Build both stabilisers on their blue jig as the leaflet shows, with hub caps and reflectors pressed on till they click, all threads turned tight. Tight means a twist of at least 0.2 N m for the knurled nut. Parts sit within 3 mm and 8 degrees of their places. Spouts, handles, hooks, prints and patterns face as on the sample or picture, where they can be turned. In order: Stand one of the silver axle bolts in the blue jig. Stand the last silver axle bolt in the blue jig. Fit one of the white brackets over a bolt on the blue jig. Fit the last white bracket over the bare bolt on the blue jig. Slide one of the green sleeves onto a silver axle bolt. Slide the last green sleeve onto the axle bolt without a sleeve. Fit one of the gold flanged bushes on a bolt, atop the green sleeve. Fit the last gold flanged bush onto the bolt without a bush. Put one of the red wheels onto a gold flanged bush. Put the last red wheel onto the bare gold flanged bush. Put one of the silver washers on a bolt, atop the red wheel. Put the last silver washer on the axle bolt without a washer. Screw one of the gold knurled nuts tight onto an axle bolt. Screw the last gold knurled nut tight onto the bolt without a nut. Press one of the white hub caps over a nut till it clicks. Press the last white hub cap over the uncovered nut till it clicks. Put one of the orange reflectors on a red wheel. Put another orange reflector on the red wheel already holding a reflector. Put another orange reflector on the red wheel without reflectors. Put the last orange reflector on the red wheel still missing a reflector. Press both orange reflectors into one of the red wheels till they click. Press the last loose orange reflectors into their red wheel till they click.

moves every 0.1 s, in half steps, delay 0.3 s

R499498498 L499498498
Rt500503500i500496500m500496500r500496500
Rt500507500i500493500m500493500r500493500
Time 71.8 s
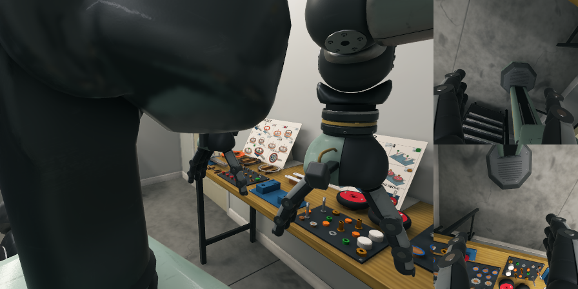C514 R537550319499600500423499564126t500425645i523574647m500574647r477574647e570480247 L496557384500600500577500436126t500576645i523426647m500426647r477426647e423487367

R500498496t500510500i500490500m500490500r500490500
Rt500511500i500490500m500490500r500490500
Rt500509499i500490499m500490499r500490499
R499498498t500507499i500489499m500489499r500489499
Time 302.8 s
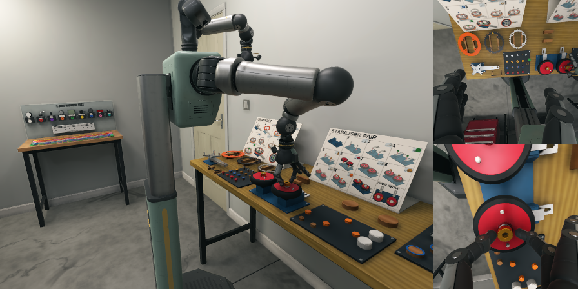C514 R568597473505600502590495543030t500475644i523598633m500524646r477601631e572501404 L539491586499600500535500406126t500576645i523426647m500426647r477426647e467420607

R500498498498394500500r500503497
R500498500500396500500e500492502
R498498500500394500500
R498500500500396500500
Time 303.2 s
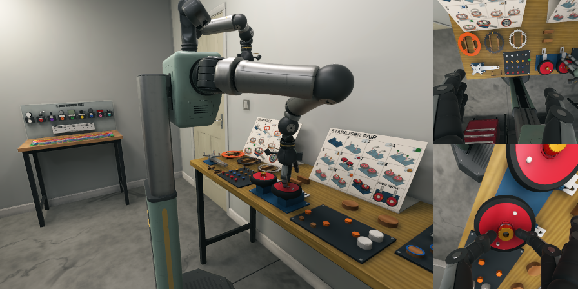C514 R568597472502600504541495591031t500475644i523601630m500524646r477600631e571499402 L539491586499600500535500406126t500576645i523426647m500426647r477426647e467420607

R498500500500394500500e507488509
R500498500500394500500
R498498500500396500500
R496498501500396500500
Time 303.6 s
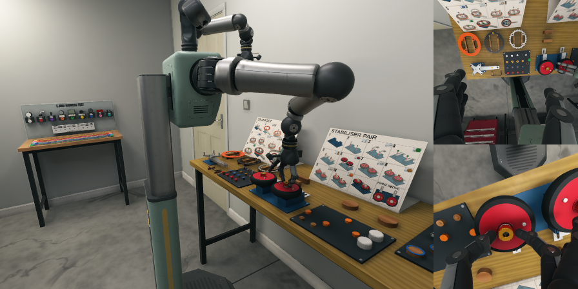C514 R568597472498600504473495596031t500475644i523602629m500524646r477600631e571498401 L539491586499600500535500406126t500576645i523426647m500426647r477426647e467420607

R498498500500396498500e511490519
R498498500500396498500
R498498500500396500500
R498500500500394500500e512490525
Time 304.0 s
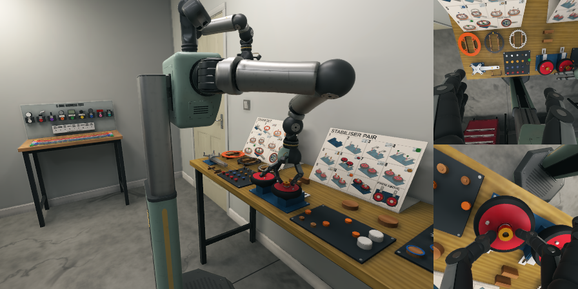C514 R568597473495600502408495539031t500475644i523602629m500524646r477600631e572496404 L539490586499600500535500406126t500576645i523426647m500426647r477426647e467421607

R498498500500396500500
R498496502500394500500
R496498501500396498500
R496500501500396498500e509488519
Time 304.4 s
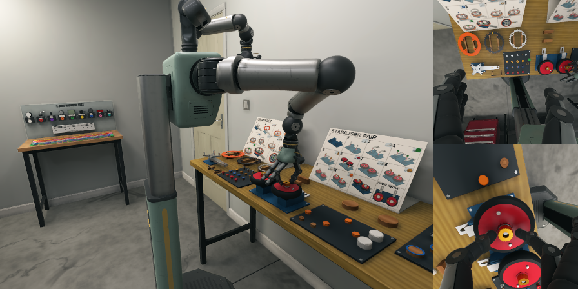C514 R568597473495600498404494472031t500475644i523602629m500524646r477600631e575494408 L539491586499600500535500406126t500576645i523426647m500426647r477426647e467421607

R496498501500396500500
R498498500500396500500
R498500500500396500500
R496498501500396500500e503486508
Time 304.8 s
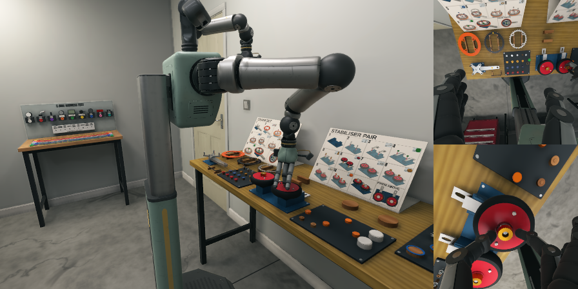C514 R568597473498600494462494408031t500475644i523602629m500524646r477600631e576492412 L539490586499600500535500406126t500576645i523426647m500426647r477426647e467420607

R496498501500394500500
R498500500500394500500
R498500498500398500500t500501500m500499500r500502498
R496500499500396500500t500504500m500495500e497494492
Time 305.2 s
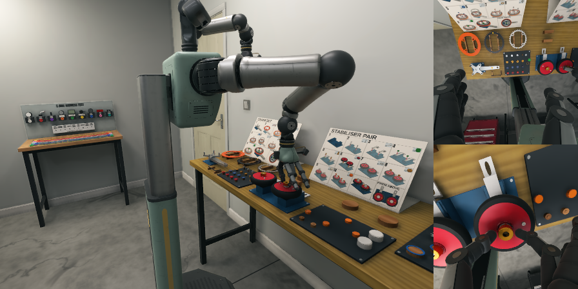C514 R568597473502600494539494408031t500475644i523602629m500524646r477600631e577490414 L539491586499600500535500406126t500576645i523426647m500426647r477426647e467421607

R498502498500402500500
R498500498500438500500m500495500r500503497
Rt500504500
Rt500502499i500499501m500494498r500503498
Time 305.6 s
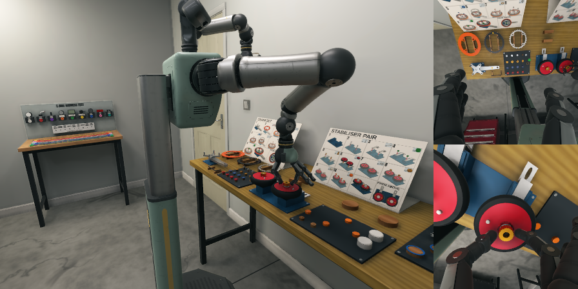C514 R568597473505600497593494463027t500477644i523602629m500521646r477599632e577488413 L539491586499600500535500406126t500576645i523426647m500426647r477426647e467421607

Rt500506498i500496503m500488496r500499500
R498500500500502500500t500509497i500494505m500484494r500496503
R498498500500514500500i500494505r500494505
R498498500500534500500t500510497i500494505m500485494r500494505
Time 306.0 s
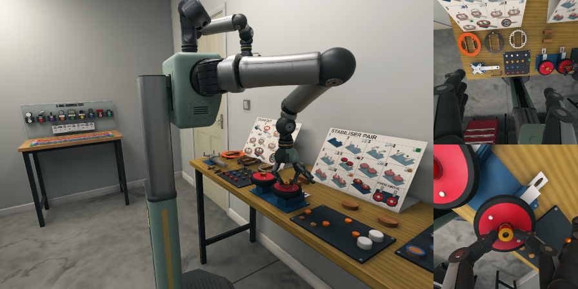C514 R568597473505600498598495480023t500479645i523602630m500519647r477600631e577488412 L539491586499600500535500406126t500576645i523426647m500426647r477426647e467421607

R498498500500566500500i500493505r500493505e503498510
R498498500500592500500i500493504r500493505
R498498500500602498500i500493504r500494504
R498498500500604498500i500493504r500494504
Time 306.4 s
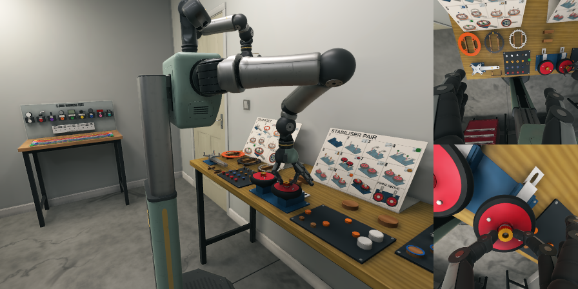C514 R568598473504600497592495461021t500479644i523595635m500518646r477594636e577488412 L539491586499600500535500406126t500576645i523426647m500426647r477426647e467421607

R498498500500608500500
R500498500500606500500i500494503e500504500 Le504500497
R500498500500606500500i500495503r500499500
R498498500500606500500
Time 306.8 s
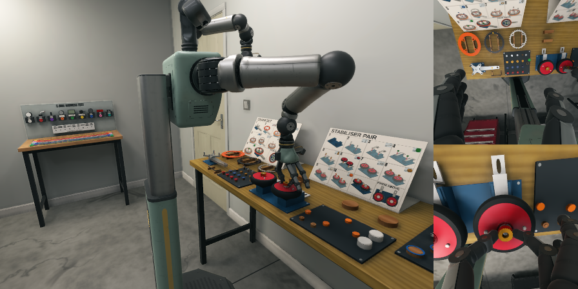C514 R568598473502600494539494408021t500480644i523587640m500518646r477587641e577490414 L539491586499600500535500406126t500576645i523426647m500426647r477426647e467420607

R498498498500606500500i500496502
R500498498500606500500i500496502r500497501e494508487
R500498498500606500500r500496502
R498498498500604500500r500495502
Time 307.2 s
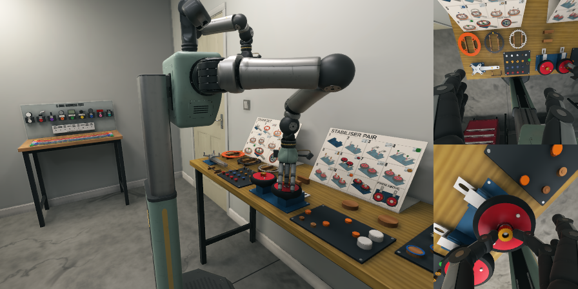C514 R568598473498600494470494405021t500480644i523582643m500518646r477585642e577492412 L539491586499600500535500406126t500576645i523426647m500426647r477426647e467420607

R498498498500608500500r500495502e492508487
R498498498500608500500
R498498498500606500500
R498498498500608500500
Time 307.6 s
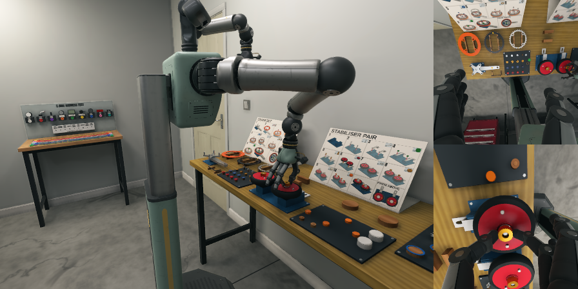C514 R568598473495600498407494464021t500480644i523578645m500518646r477580644e575494409 L539491586499600500535500406126t500576645i523426647m500426647r477426647e467420607

R498498498500606500500e492504487
R498500500500606500500
R498500500500606500500
R498498498500606500500
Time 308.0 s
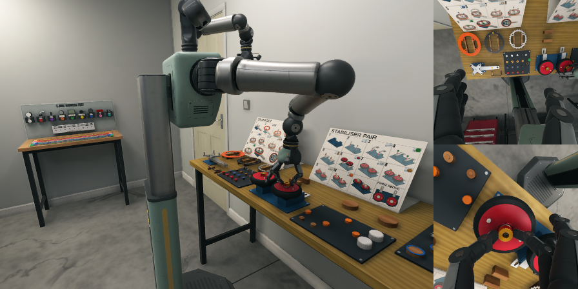C514 R568598472495600502410495543021t500480644i523578645m500518646r477578645e573496404 L539491586499600500535500406126t500576645i523426647m500426647r477426647e467420607

R498498498500606500500
R498498500500606500500e500504500
R498500500500608500500
R496498501500606500500
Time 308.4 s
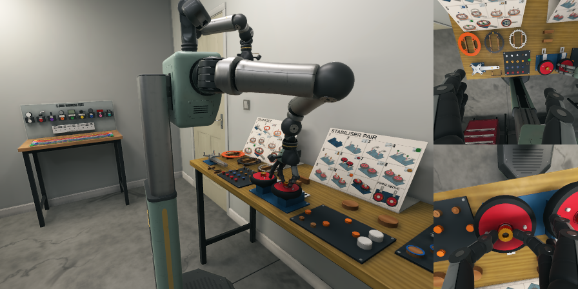C514 R568598472498600504468496595021t500480644i523578645m500518646r477578645e571498402 L539491586499600500535500406126t500576645i523426647m500426647r477426647e467420607

R496498501500606500500e503508510
R496498503502608500500t500508497m500489496
R498498502502608500500t500503499m500496499
R498498500500598500500t500499500m500501500e508504515
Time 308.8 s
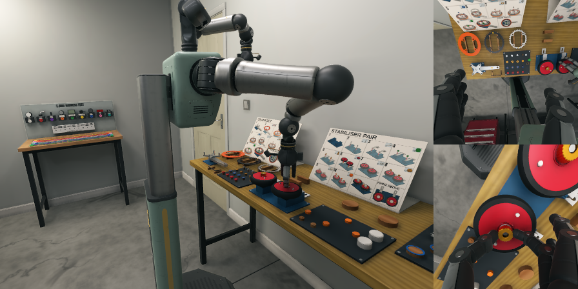C514 R568598472502600504536496593021t500480644i523578645m500518646r477578645e571500402 L539491586499600500535500406126t500576645i523426647m500426647r477426647e467420607

R498498500500562500500
R498498500500522500500t500499500
R498498500500504500500t500499500m500501500
Rt500497500m500502500
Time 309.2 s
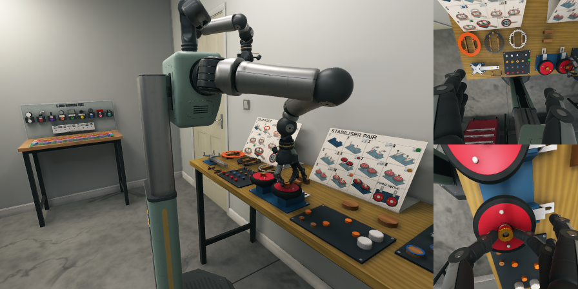C514 R568598473505600501593495535023t500479644i523578645m500520647r477578645e572501404 L539491586499600500535500406126t500576645i523426647m500426647r477426647e467420607

hold
hold
Ri500512494m500502500r500511494
Ri500514492r500514492
Ri500514492r500518490
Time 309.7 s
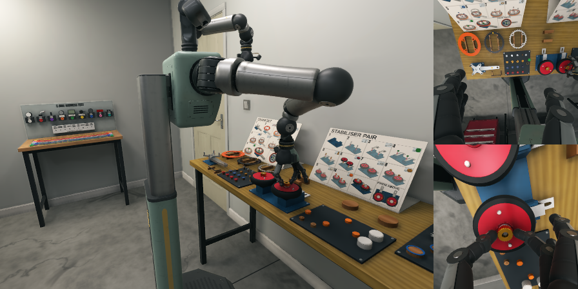C514 R568598473505600501595495531028t500476645i523578645m500521646r477578645e572501404 L539491586499600500535500406126t500576645i523426647m500426647r477426647e467420607

Ri500513491m500501500r500515490
Ri500510493r500511492
R498500500500498500500i500509493
R498498500500486500500
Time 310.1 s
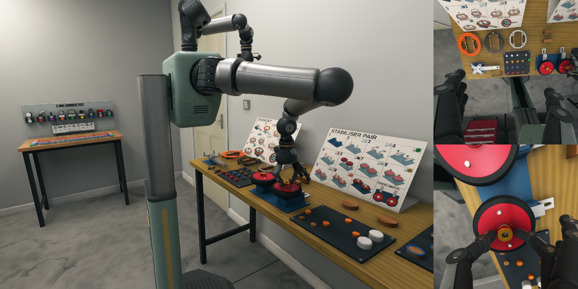C514 R568598473505600501595495531030t500475645i523592637m500523647r477594636e572501404 L539491586499600500535500406126t500576645i523426647m500426647r477426647e467420607

R496496499500466500500r500503497
R498496498500436500500
R498498498500410500500e497490492
R498498498500396500500r500503497
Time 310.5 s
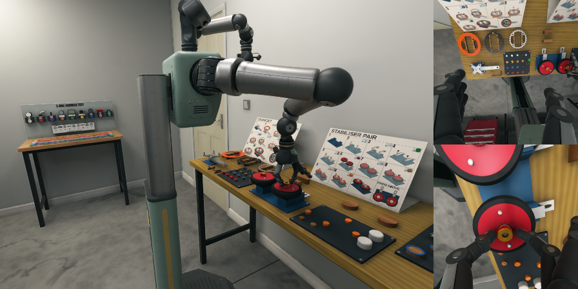C514 R568598473505600501593495535030t500475645i523601630m500523647r477601631e572501404 L539491586499600500535500406126t500576645i523426647m500426647r477426647e467420607

R498498498500392500500
R500498500500394500500
R500498500500392500500e502488500
R500498500500394500500
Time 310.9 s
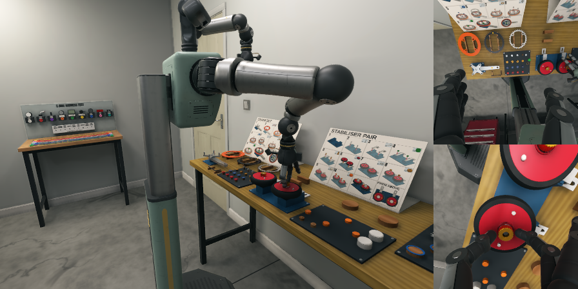C514 R568597473502600504547496588030t500475645i523602630m500523647r477600631e571499402 L539491586499600500535500406126t500576645i523426647m500426647r477426647e467420607

R498500500500394500500
R498500500500392500500
R498498500500392500500e510488513
R498498500502394500500
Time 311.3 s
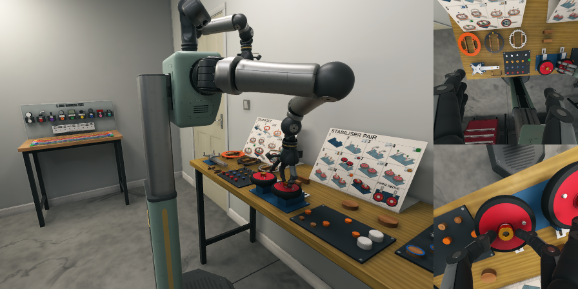C514 R568597472498600504470496595030t500475645i523602630m500523647r477600631e571498402 L539491586499600500535500406126t500576645i523426647m500426647r477426647e467420607

R498498500500394500500
R498498500500394498500
R498498500500394498500e511490521
R498498500500394500500
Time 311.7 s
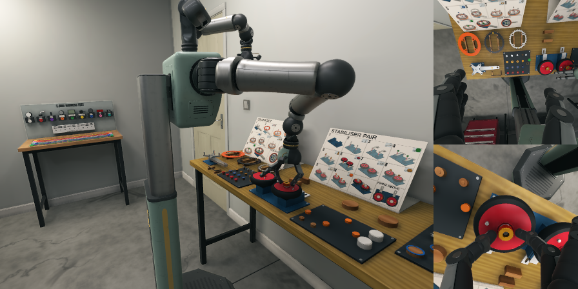C514 R568597473495600502415494552030t500475645i523602630m500523647r477600631e572496404 L539491586499600500535500406126t500576645i523426647m500426647r477426647e467420607

R498498502500394500500e511488523
R496500501500396500500 Le503502495
R496498501500394500500e511486519
R496498501500394500500
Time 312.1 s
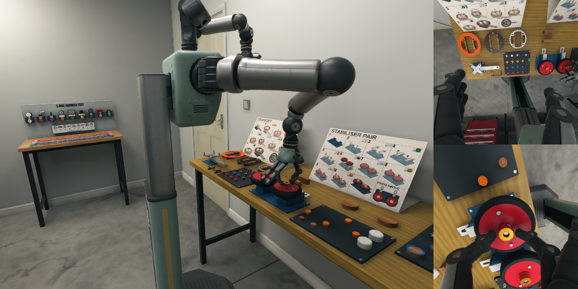C514 R568597473495600498406494465030t500475645i523602630m500523647r477600631e574494408 L539491586499600500535500406126t500576645i523426647m500426647r477426647e467420607

R498496500500396498500
R496498501500394498500
R496498501500394500500e505488509
R496498501500394500500
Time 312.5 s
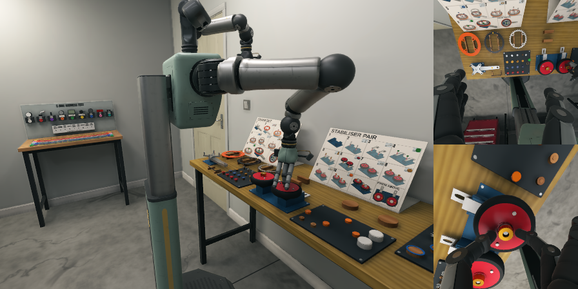C514 R568597473498600494460494409030t500475645i523602630m500523647r477600631e576492412 L539491586499600500535500406126t500576645i523426647m500426647r477426647e467421606

R498500500500394500500
R498502498500394500500
R498500498500394500500t500501500m500498500r500502498e500490498
R496500499500394500500t500504500m500495500
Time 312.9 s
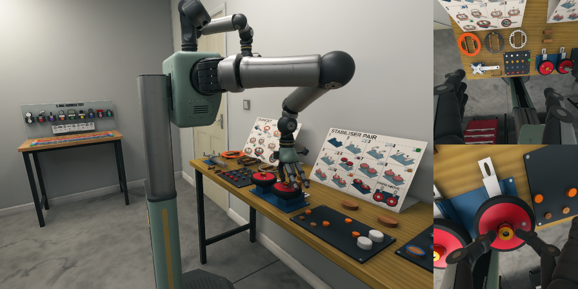C514 R568597473502600494537494407030t500475645i523602630m500523647r477600631e577490414 L539491586499600500535500406126t500576645i523426647m500426647r477426647e467420607

R496500499500402500500
R498500498500440500500t500504500m500495500
Rt500499500m500499499
Rt500502499i500499501m500494498r500502498
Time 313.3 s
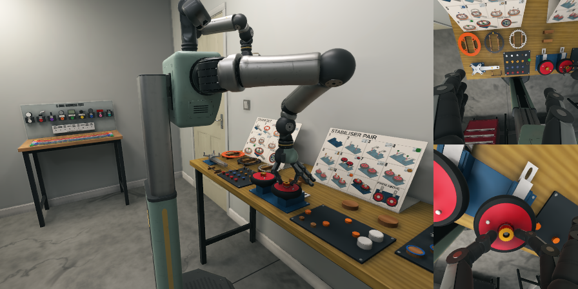C514 R568598473505600497589494454028t500476645i523602630m500522647r477600632e577489413 L539490586499600500535500406126t500576645i523426647m500426647r477426647e467420607

R498500500500500500500t500506498i500495504m500488496r500499501
Rt500510497i500494505m500484494r500496503
R498498500i500494505r500494505
R498498500500502500500t500510497i500494505m500485495r500493505
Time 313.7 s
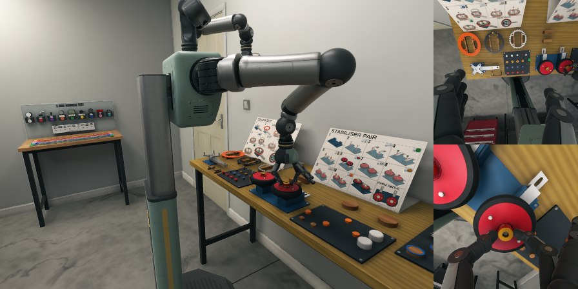C514 R568598473505600498598495479023t500478644i523602630m500519646r477599632e576488412 L539491586499600500535500406126t500576645i523426647m500426647r477426647e467420607

R498498500500514500500i500494505r500493505
R498498500500534500500i500493505
R498498500500564498500r500495503e503500510 Le504502499
R498498502500592498500
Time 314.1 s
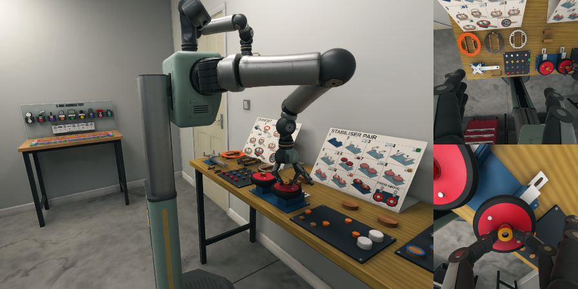C514 R568598473505600498597495477020t500480644i523595636m500517646r477593637e577489412 L539491586499600500535500406126t500576645i523426647m500426647r477426647e467420607

R498498502500604500500i500497502m500485494r500496502
R498498500500608500500i500497502r500496502
R498498500500606500500r500495502e502506502
R500498500500606500500r500495502
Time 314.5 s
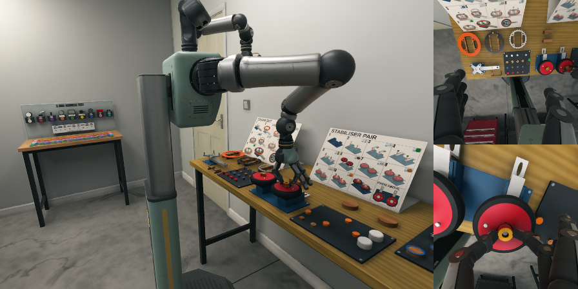C514 R568598473504600495571494430020t500480644i523589640m500517646r477587641e577489414 L539491586499600500535500406126t500576645i523426647m500426647r477426647e467420607

R500498500500606500500r500495502
R498498498500606500500r500496502e497506492
R500498498500606500500
R500498500500606498500
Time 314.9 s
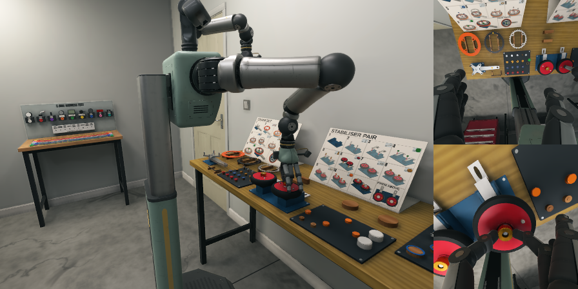C514 R568598473499600494500494400020t500480644i523586642m500517646r477581643e577491414 L539491586499600500535500406126t500576645i523426647m500426647r477426647e467420607

R500498498500606498500
R498498498500608500500e491510481
R498498498500606500500
R498500498500606500500
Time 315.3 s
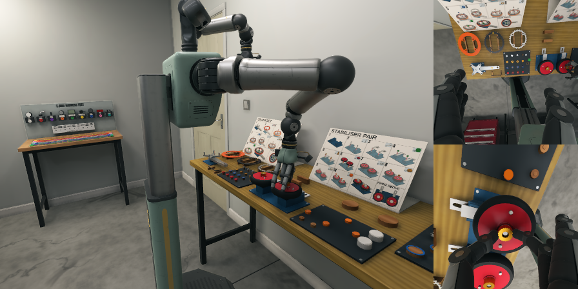C514 R568598473496600496428494431020t500480644i523586642m500517646r477578645e576493411 L539491586499600500535500406126t500576645i523426647m500426647r477426647e467420607

R498498498500608500500e492506483
R498498498500606500500
R498500498500606500500
R498500498500606500500
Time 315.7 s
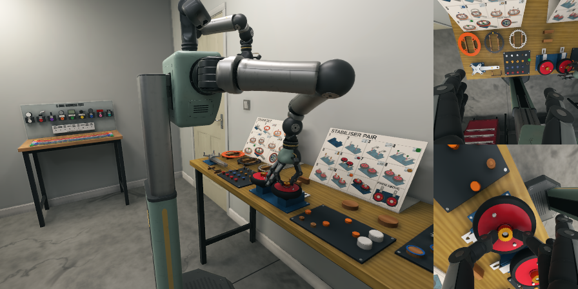C514 R568598473495600499400495504020t500480644i523586642m500517646r477578645e574496407 L539491586499600500535500406126t500576645i523426647m500426647r477426647e467420607

R498498498500606500500e494502489
R496498499500606500500
R496498501500606500500
R496500501500606500500
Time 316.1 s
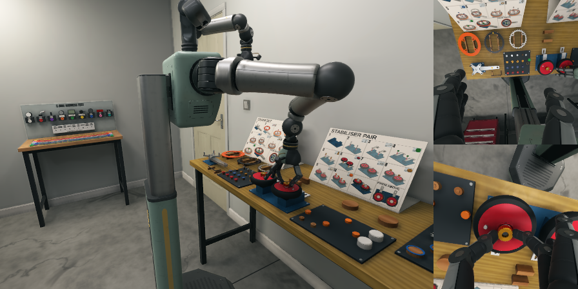C514 R568598473496600503426495568020t500480644i523586642m500517646r477578645e572498403 L539490586499600500535500406126t500576645i523426647m500426647r477426647e467420607

R498498500500606500500
R496498499500606500500e503500504
R496498501500606500500
R496498503500606500500t500507498m500489496
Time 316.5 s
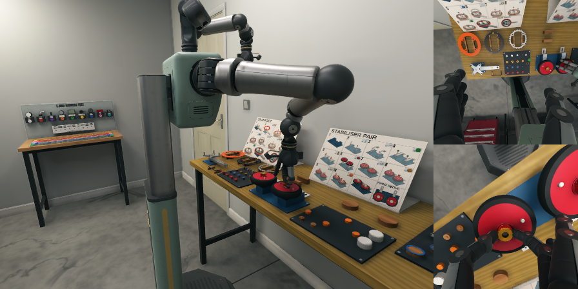C514 R568598473500600504508496600020t500480644i523586642m500517646r477578645e571499402 L539491586499600500535500406126t500576645i523426647m500426647r477426647e467421607

R496498501500606500500t500502499m500496499
R498498500500598498500t500499500m500501500e510496515
R498498500500562498500
Rt500499500m500501500
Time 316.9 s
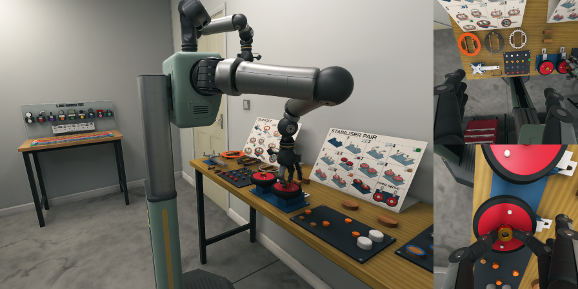C514 R568598473504600502577496563020t500479644i523586642m500517646r477578645e571500403 L539491586499600500535500406126t500576645i523426647m500426647r477426647e467420607

Rt500499500
Rt500497500m500502500
hold
Rt500498500
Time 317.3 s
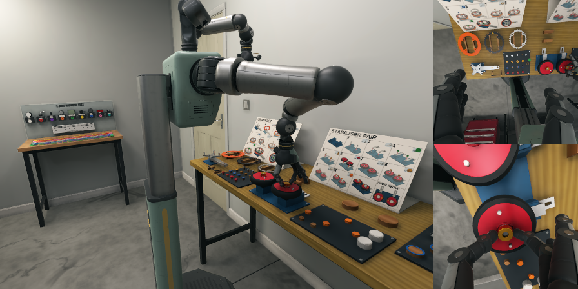C514 R568598473505600500595495531024t500478644i523586642m500520647r477578645e572500405 L539491586499600500535500406126t500576645i523426647m500426647r477426647e467420607

Ri500507495m500502500r500511494
Ri500509494m500502500r500514492
Ri500509494r500517490
Ri500509493r500513491
Rm500501500r500511492
R498498500500498500500r500508494
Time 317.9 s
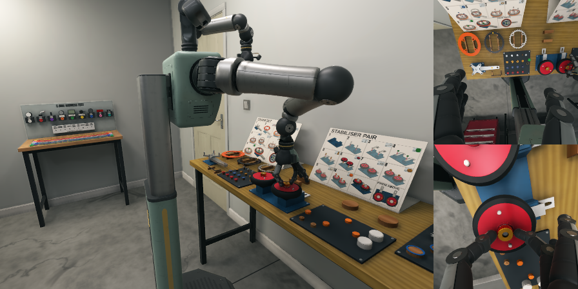C514 R568598473505600500595495531029t500476644i523591639m500522647r477585641e572500405 L539491586499600500535500406126t500576645i523426647m500426647r477426647e467420607

R498498500500486500500i500504497
R498498500500468500500
R498496498500436500500i500504497
R498496498500408500500i500504496r500501499e494492489
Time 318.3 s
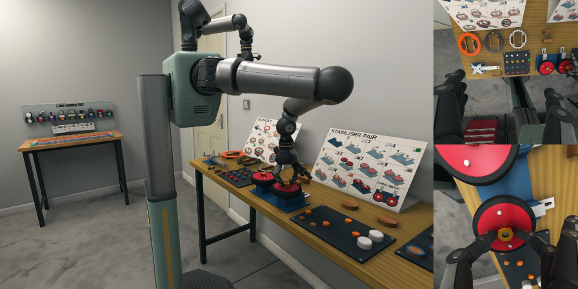C514 R568598473505600500595495532030t500475644i523597634m500523647r477600631e572500405 L539491586499600500535500406126t500576645i523426647m500426647r477426647e467420607

R498498500500396500500
R498498498500394500500e497490490
R498498498500394502500i500504496
R498498500500394500500i500504496
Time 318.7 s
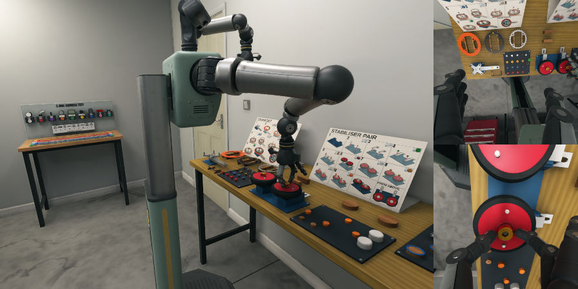C514 R568598473504600502571495570030t500475644i523600631m500523647r477602630e572499403 L539491586499600500535500406126t500576645i523426647m500426647r477426647e467420607

R500498500500394500500e505488503
R498498498500394500500
R498498500500394500500
R498500500500394500500
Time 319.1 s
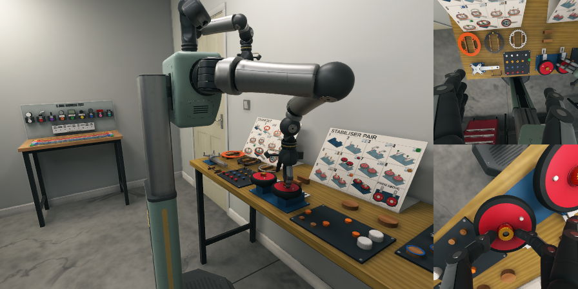C514 R568598473500600504499496600030t500475644i523599632m500523647r477601630e571498402 L539491586499600500535500406126t500576645i523426647m500426647r477426647e467420607

R500500500500392500500e511488519
R498498500500394500500
R498498502500394498500
R496498501500392498500
